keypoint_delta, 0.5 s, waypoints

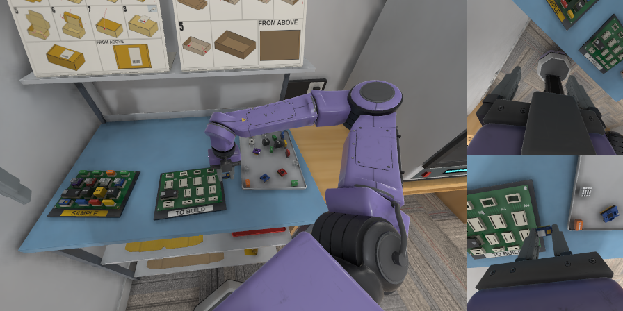R -27 504 362, 1 100 0, 98 -1 20, 29. L -397 262 119, 0 100 0, 82 0 58, 94. Base. Head -35 48. Camera 571, 0 74 67, 100 0 0

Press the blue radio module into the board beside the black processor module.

R347502428525499505468500492 L500500500500500500500500500
